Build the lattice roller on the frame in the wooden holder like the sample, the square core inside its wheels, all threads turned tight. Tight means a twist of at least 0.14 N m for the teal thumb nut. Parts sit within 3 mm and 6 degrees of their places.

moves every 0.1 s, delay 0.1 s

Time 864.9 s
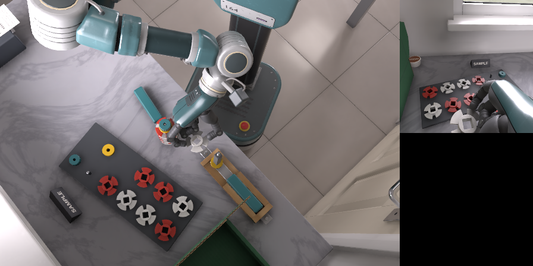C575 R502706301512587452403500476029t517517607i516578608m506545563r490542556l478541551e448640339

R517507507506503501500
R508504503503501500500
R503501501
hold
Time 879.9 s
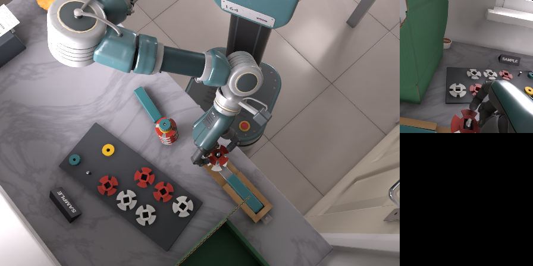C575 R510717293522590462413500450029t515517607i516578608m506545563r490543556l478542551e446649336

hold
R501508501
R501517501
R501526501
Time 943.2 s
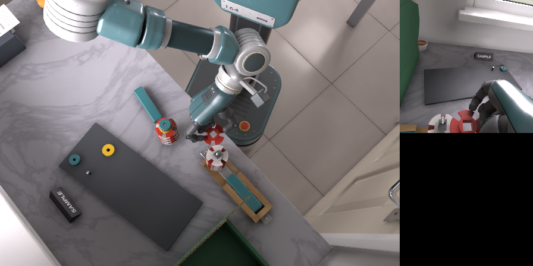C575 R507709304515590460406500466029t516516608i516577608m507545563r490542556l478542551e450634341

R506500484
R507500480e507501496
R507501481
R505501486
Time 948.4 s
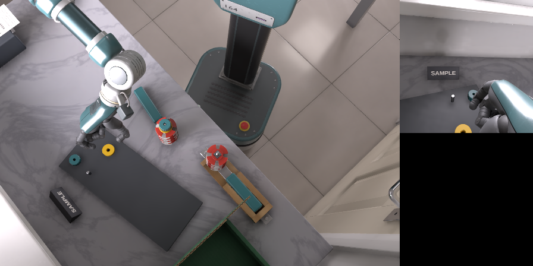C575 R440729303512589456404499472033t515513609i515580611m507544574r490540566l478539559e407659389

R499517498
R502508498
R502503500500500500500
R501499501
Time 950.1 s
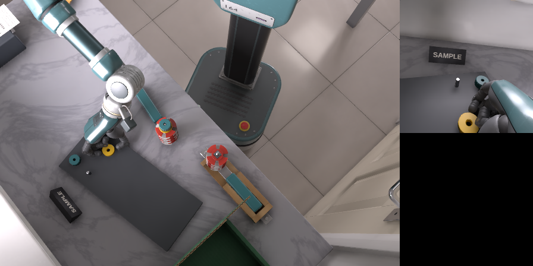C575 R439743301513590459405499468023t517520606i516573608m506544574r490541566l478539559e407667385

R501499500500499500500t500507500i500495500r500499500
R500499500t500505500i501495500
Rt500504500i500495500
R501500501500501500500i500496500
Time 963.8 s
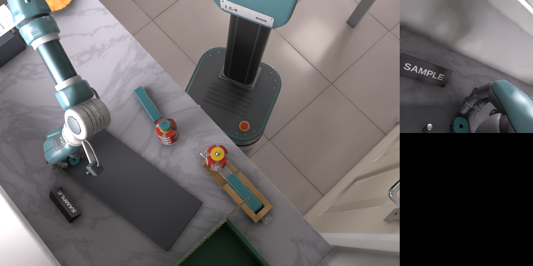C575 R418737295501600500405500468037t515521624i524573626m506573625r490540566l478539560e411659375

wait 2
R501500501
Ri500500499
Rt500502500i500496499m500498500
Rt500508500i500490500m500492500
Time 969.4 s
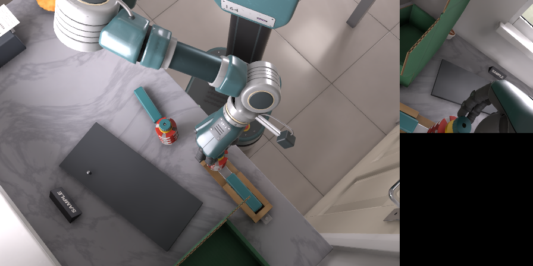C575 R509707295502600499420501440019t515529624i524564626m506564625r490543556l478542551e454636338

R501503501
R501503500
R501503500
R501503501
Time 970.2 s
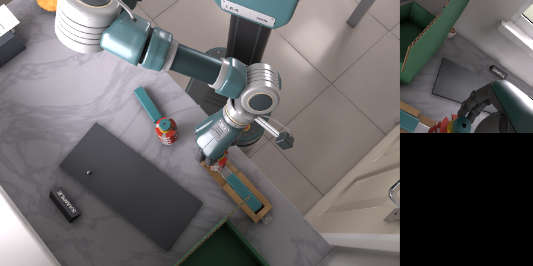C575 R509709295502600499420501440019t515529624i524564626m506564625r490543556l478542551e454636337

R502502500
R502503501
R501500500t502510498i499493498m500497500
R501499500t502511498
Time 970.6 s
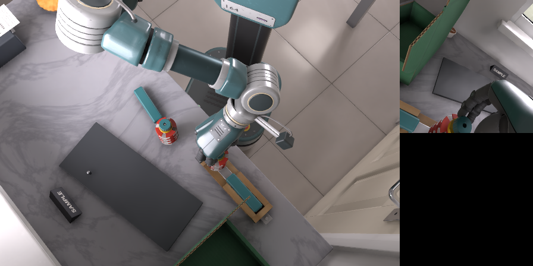C575 R509709295502600498420501440019t515529624i524564625m506564625r490543556l478542551e454637337

Rt502511497
Rm500497499
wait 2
R502499501500499501500t502508498i499494498m500498499
R502498501501499502500t501503500i500498500m500499500
Rt500499500i500501500m500501500
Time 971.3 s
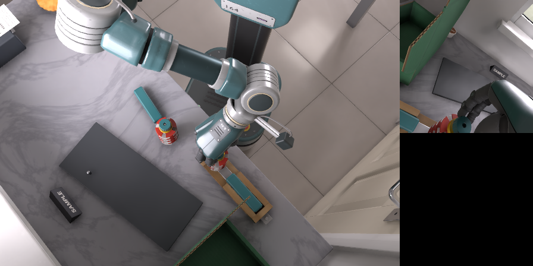C575 R509709295501600499421500439019t515529624i524564625m506564625r490543556l478542551e455636337

R502499500501498501500i500501500m500501500
R501499500500487500500t500499500i500502500m500502500
R501499500500474500500t500498500i500502500m500503500
R500499501499460500500t500495500i500505500m500506500r500500501l500500501
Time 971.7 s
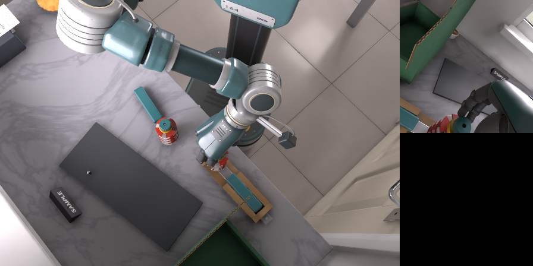C575 R509709294500600500425500434023t515528624i524566626m506565626r490543556l478542551e454636337

R500500501499449499500t500491500i500509500m500510500r500498503
R500500501500444499500m500508500r500497504l501498505
R500499500499444500500m500504500r500498507l500499503e455517531
R501499500499448500500l501497504e465513528
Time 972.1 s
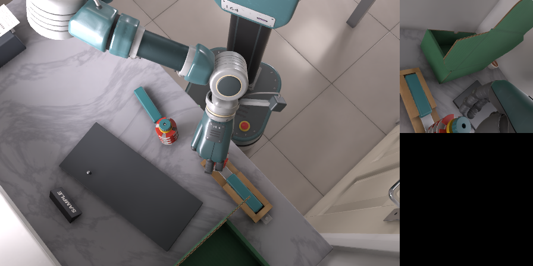C575 R509709294500600501492501400040t515519624i524575626m506575626r490540560l479540554e433642350

R502499500499453499500r500500504l501498503e474511523
R502500499499457499500r500500502l501499503
R501500499499462499500r500500502
R501500499500473499500
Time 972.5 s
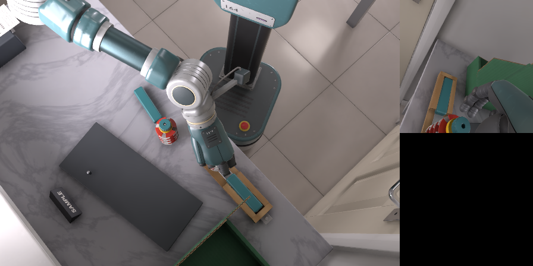C575 R509709294500600500549500413042t515518624i524575626m506575626r490540565l479538558e426645356

R501500500500486499500l500500501
hold
hold
hold
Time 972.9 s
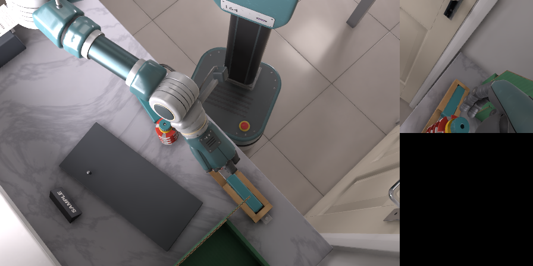C575 R509709294501600500569499428042t515518624i524575626m506575626r490540566l479538559e424650356

R502500502500501501500t500506500i500493500m500494500
R502500502500502501500t500511500i500487500m500488500
R502500502t500512500i500486500m500487500
Rt500511500i499493499m500494499
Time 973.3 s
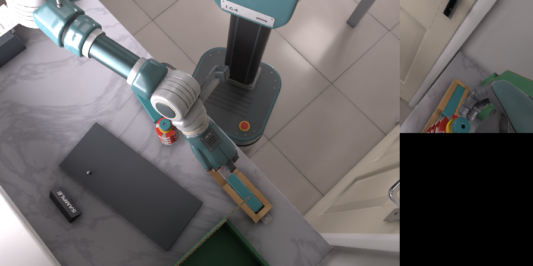C575 R509709294500600500568500427026t515526624i524566626m506567626r490540566l479538559e424649356

Rt500499500i499497499m500497499
Rt500503499i499496499r500500499l500501500
Rt501507497i499493498m500495498r500500497l500501498
R501500501500502500500t501511497i499492498m500495498l501500497
R501500501500513500500i499493498r500500497l501501497
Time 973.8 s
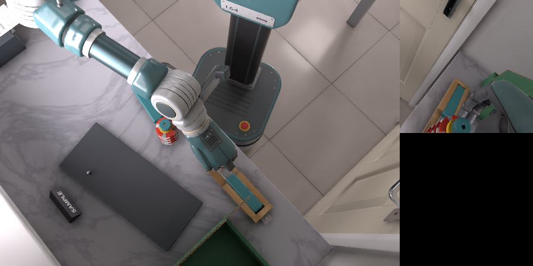C575 R509709294500600500568500427019t515528624i524563626m506563625r490540564l478539558e424649356

R502500501500525500500t501511497i499492498m500495498r500500497l501501498
R502501501500537501500t502511497r500500497l501501498e512486492
R502501501501544501500t503511497r500500497l500500498
R502501501501550500500
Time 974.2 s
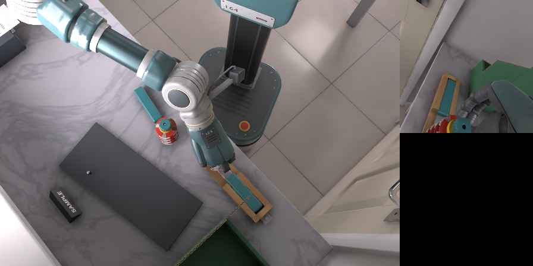C575 R509709294500600500542500409019t514529624i524562626m507563625r490540561l479540555e427645355

R502501501501554500500r500501497l500500498
R501501500500556501500e545482470
R501501500501557501500
R502501501501558501500r500501498l500501499
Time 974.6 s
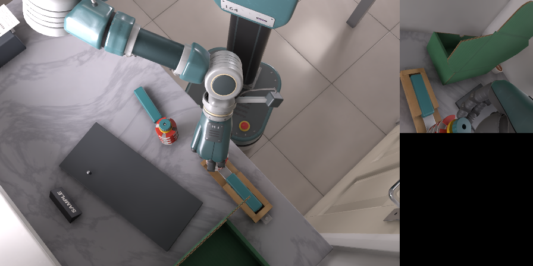C575 R509709294501600500469500405019t514528624i524562626m507563625r490541558l479540553e441638345

R502501501501558501500
R502501501501558501500e543502478
R502501501502558501500t504511497m499495499r499501499l500501499e535510480
R502501501502552500500e524519482
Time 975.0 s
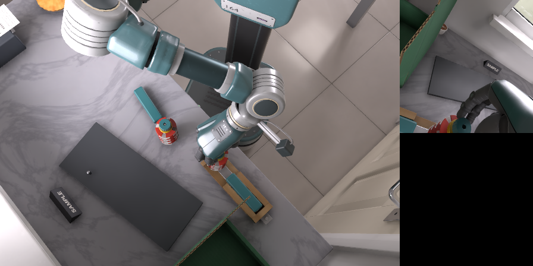C575 R509709294500600499406500467019t514528624i524562626m507563625r490542557l478541552e462638333

R502501501501543500500e511527484
R502501501501528500500
R502501501501513500500
hold
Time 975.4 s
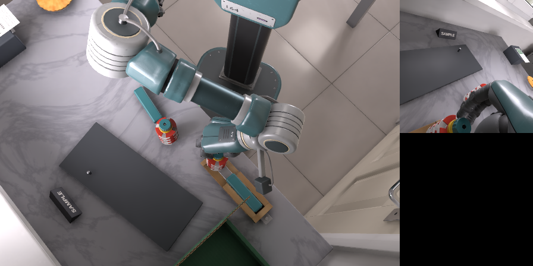C575 R509709294499600499402500518018t515528624i524562626m506562625r490542556l478542551e466644329

hold
Rr500501500
R502500501t501505499i499497499m500498499
R502499502500497499500t500499500i500501500m500501500r500499500
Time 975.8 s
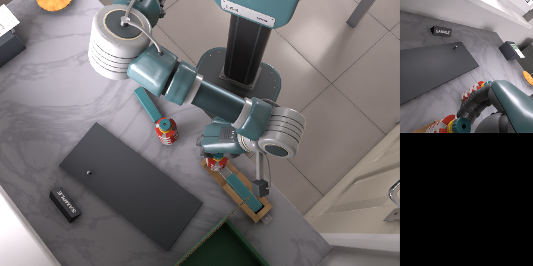C575 R509709294499600500402500519018t515528624i524562626m506562625r490543556l478542551e466644329

R502499502500486499500r500499500e497492504
R502500501500473500500t500498500i500501500m500502500e499476511
R502500501500459500500t500498500i500502500m500502500e494470516
R501499501500449500500t500496500i500503500m500504500
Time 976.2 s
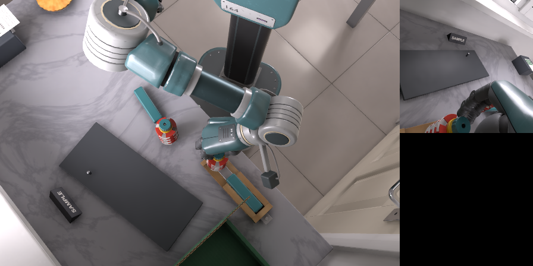C575 R510709295500600500401500484023t515526624i525565626m506565625r490542556l478542551e465637333

R500499501500444499500t500495500i499508499m500508500r500498502l500499501
R500500500499443499500t500497500i499506499m500506500r500499506l501498505e456505519
R501500501499443500500r500499505l500498504
R501500501499443500500i500501500l501499506
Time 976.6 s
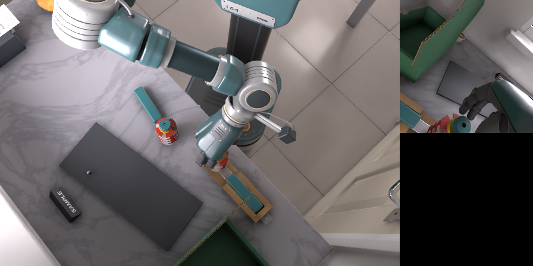C575 R509709294500600500435500424034t515522624i524572625m506572625r490540560l478540554e453635338

R501499501500443500500i500499501r500500502
R500500501500444499500m501500500r500500502l501499504
R501500500499448499500i500499500r500500502l500500502
R501500500499452499500r500500502l500500501
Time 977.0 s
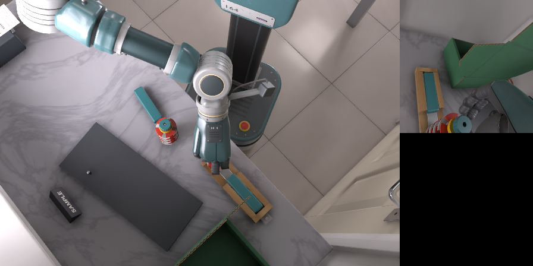C575 R509709295500600500519500402034t515522624i524571626m506572625r490540564l479539559e430644352

R501500499499457499500r500500502e480516516
R501500499500462499500r500500502
R501500499500472499500
hold
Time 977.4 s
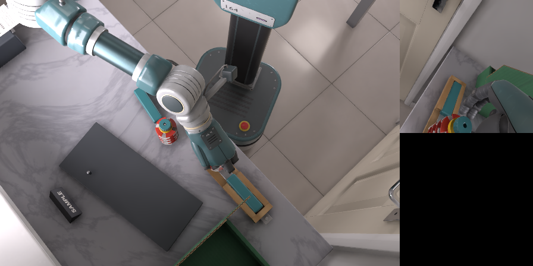C575 R509709294500600500567500426034t515522624i524571626m507572625r490540566l479539560e424650356

R501500500500496500500
hold
hold
hold
R501500501500501500500t500504501i500494500m500494500
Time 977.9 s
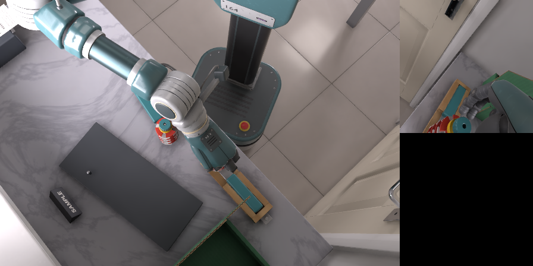C575 R509709294500600500569500428034t515522624i524571626m507572625r490540566l479539560e424651356

R502500500500502500500t500510501i500488500m500488500
Rt500511500i500492500
R502500500500502500500t500506500i500494500m500497500
R501500501500513501500t501504498i499498499m499498498
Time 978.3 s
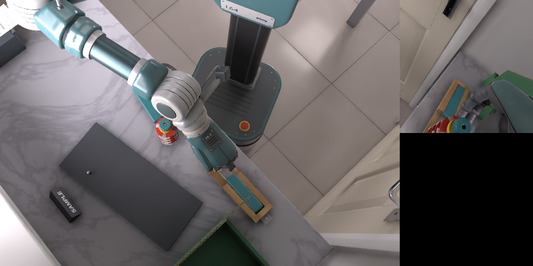C575 R510709294501600500568500427020t515528625i524563626m507564626r490540566l479539560e424650356

R501501502500526501500t501508497i499496498m499496497r500500498l500500499
R502501502500537501500t502512496i499494498m499493497r500500497l501500497e511488492
R502500501500543500500
R502500500501549500500r500500497l501501497
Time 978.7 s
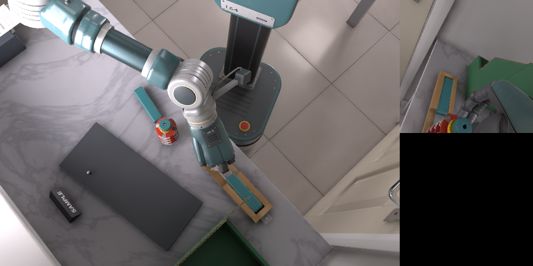C575 R509710294500600500527500404018t514529624i524562625m506564625r490540563l479539557e429645353

R502500500501554500500r500500497
R502501501501557501500l500500498e546482469
R502501501500558501500r500500497l500500498
R502500501501558501500
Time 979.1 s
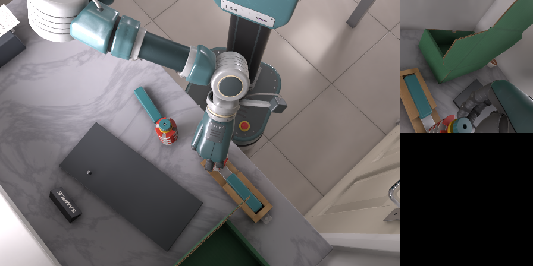C575 R509710294501600500460500408018t514529624i524562626m506563625r490540561l479540555e440640344

R502500501501558501500r500501497l500501498
R501501501502558501500e543500479
R502501501501557501500e540496485
R502500502501552500500r500501499l500501498e526511485
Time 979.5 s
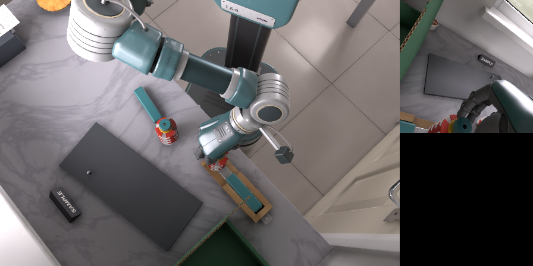C575 R509709294500600499403500476018t514529624i524562626m506564625r490541558l478541553e463637333

R502500502501543500500e510531483
R501501501501529500500e501533486
R501501501501513500500r499501499
hold
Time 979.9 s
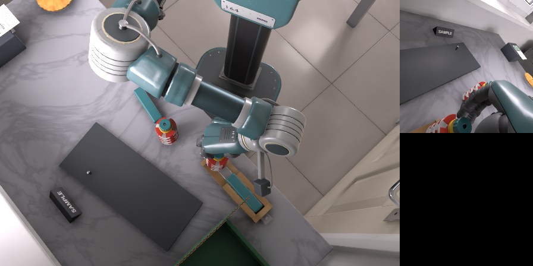C575 R509709294499600500402500520018t514529624i524562626m506563625r490542557l478542551e465647328

hold
hold
Ri498494498r500501500
R501500501t501505499i499497499m500498499
R502499501500497500500t500499500i501500500m500501500r500499500
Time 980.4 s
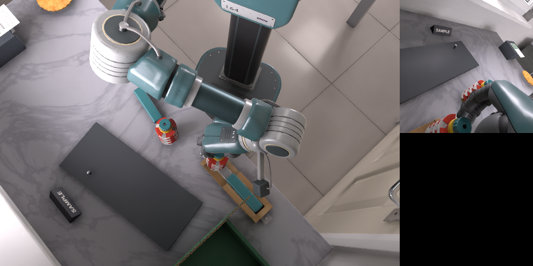C575 R510709295500600500402500519018t515529624i524562626m506563625r490542556l478542551e465647328

R502499501500486500500i500501500r500499500e498491504
R502499501499473499500t500498500i500502500m500501500e498473512
R501499501499459499500t500498500i500502500m500502500e491468517
R500499501500449500500t500497500i500503500m500503500
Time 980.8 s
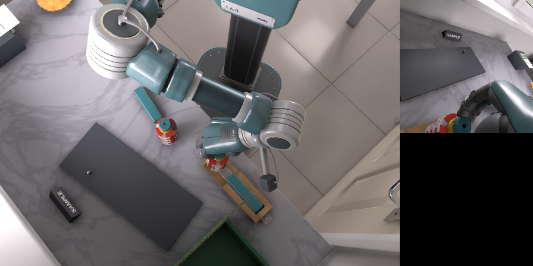C575 R510709295500600500400500500022t515527624i524564626m506565625r490542556l478542551e465642330

R500500500500444500500t500495500i500507500m500506500r500499502l500499501
R500500500500443500500t500496500r500499506l501498505e456506518
R500499501499443499500i499504500l500498504
R501499501499443499500l501498504
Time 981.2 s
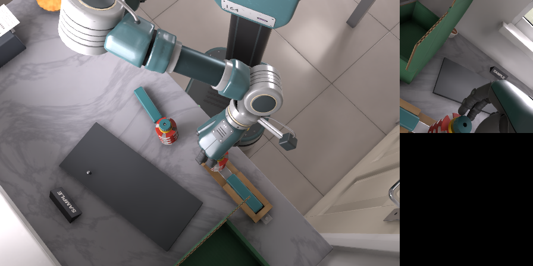C575 R510709294500600500435500424033t515523624i524571626m506571625r490541560l478540554e448639340

R501500501499443500500m501500500r500500502l501498503
R501500501499444500500r500500502l501499503e455517531
R501500500499448500500r500500502
R501500500500452499500r500500502
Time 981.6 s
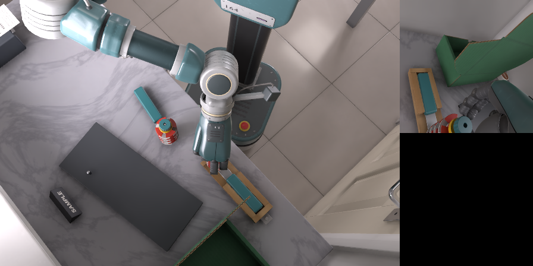C575 R510709295500600500510500401034t515522624i524572626m507572625r490541564l479538558e430645351

R501500499500457499500r500500502l500501501
R500500499500462499500
R500500499499472499500l500501501
R501500499499486499500
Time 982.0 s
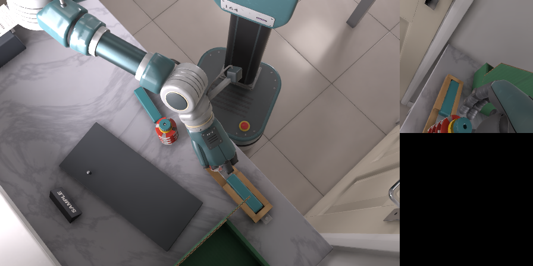C575 R510709294500600500564500423034t515522624i524572626m507572625r490541566l479539559e424652356

R502500500500496500500
hold
hold
R500500501500501500500t500505500i500493500m500494500
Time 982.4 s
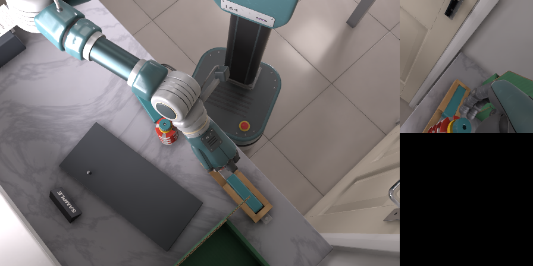C575 R510709294500600500569500428034t515522624i524572626m507572625r490541566l479539559e423652356

Rt500511500i500488500m500488500
R501500501500501500500t500511501i500493500
R502500501500503500500t500504500i500494499
R502500501500513501500t501502499i500497499m499497498
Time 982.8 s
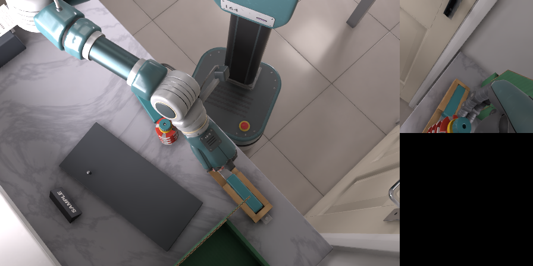C575 R509709294501600500569499427020t515528625i524563626m507564626r490541566l479539559e423652356

R501501501501525501500t501507497i499496498m499496497r500500498l500500498
R502501502501537500500t502512496i499495498m499494496r500500497l501500497
R502501502500544500500
R502501501500550500500t502510497m500494498r500500497l501501497
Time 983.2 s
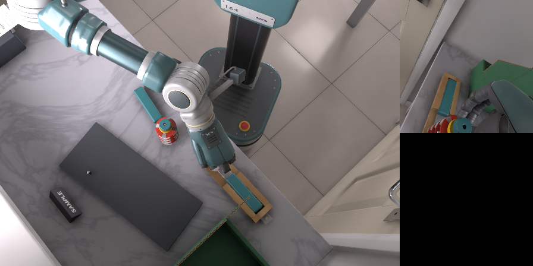C575 R509710295500600500535500406019t514529624i524562625m506564625r490541564l479539557e428646353

R502501500501554501500r500500497
R502500500501557501500l500500498
R502501501501558501500r500500497l500500498
R502501501501558501500
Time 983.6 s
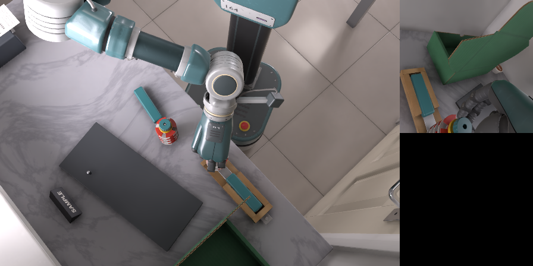C575 R509710294501600500469500405019t514529624i524562625m506564625r490541561l479540555e440641344

R502500501501557501500r500501497l500501498
R502501502501557501500e544495481
R502501502501558500500e541493486
R502500502501552500500r500501498l500501499e528507486
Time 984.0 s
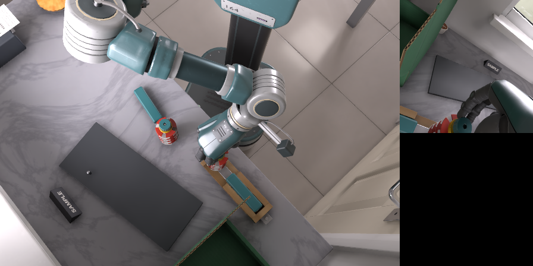C575 R509710295500600499406500467019t515529624i524562625m506564625r490541558l478541552e462638333

R502500501501543500500e512525485
R501501501501528500500
R501501501501513500500
R502500501500503500500
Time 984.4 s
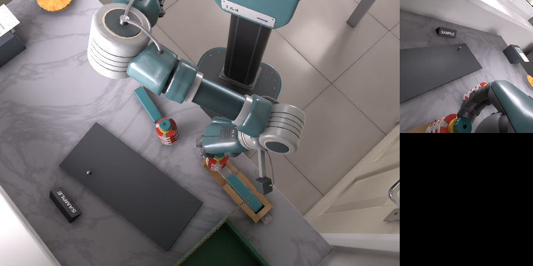C575 R509710295500600500402500519018t515529624i524562625m506564625r490542556l478542551e466645329

hold
Rr500501500
R501500501t501505499i500498500m500497499
R502499501500499500500t500499500i500501500m500501500r500499500
R502499501500491500500r500499500
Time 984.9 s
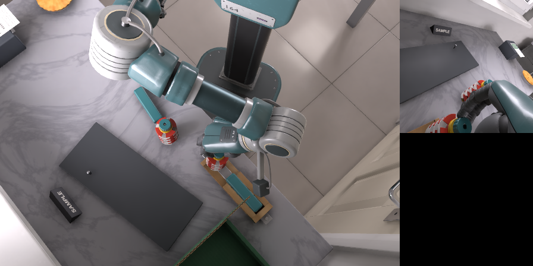C575 R510709295500600500402500519019t515529624i524562625m506564625r490543556l478542551e466644329

R502499501500478500500t500498500i500502500m500502500e495489506
R501499501500464499500t500498500i500502500m500502500e494471515
R500500501500452499500t500497500i500503500m500503500e485469520
R500499501499445500500t500496500i500507500m500505500r500499502l500500502
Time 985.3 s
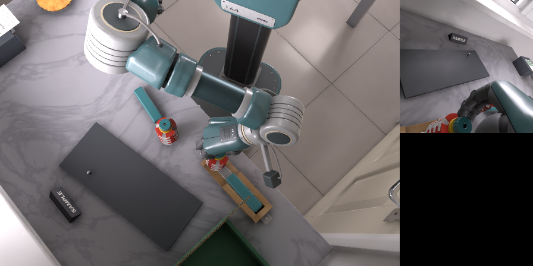C575 R510709295500600500402500482024t515526624i524565625m506567625r490542556l478542551e463635334

R500500501499443500500r500499506l501498505e459502517
R500500500500443500500r500499505l500499503
R501500500500444499500l501498505
R501500501499444499500r500500502l500499504
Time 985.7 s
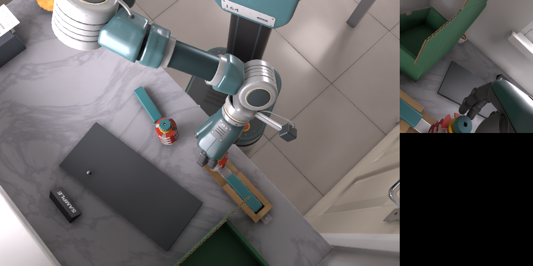C575 R510710294500600500445500416033t514523624i524571625m506571625r490540561l478540555e446637342

R501500501499443499500r500500502l501499503
R500500501499446500500r500500502l500500502
R500499500499450499500r500500502e469518525
R501499499499455499500r500500502
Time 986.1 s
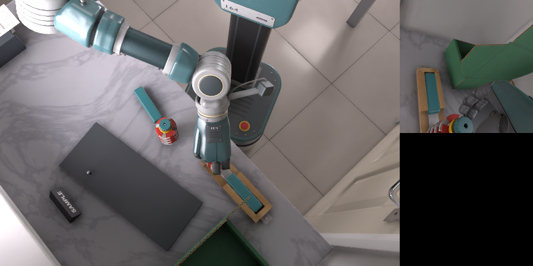C575 R509710295500600500521500402033t514523624i524572625m506571625r490540564l479539559e429644353

R501500498500460499500
R501500499500467499500
R501500499500481499500
R501500500499493500500
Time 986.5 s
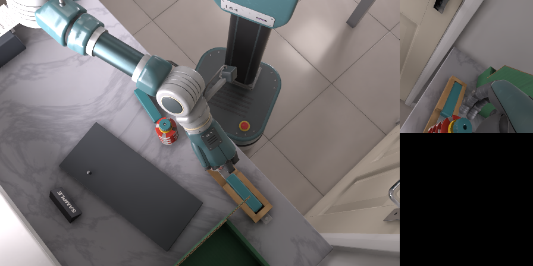C575 R510710294500600500565500424033t514523624i524572625m506571625r490540565l478539560e424649356

hold
R502500501500500500500
hold
hold
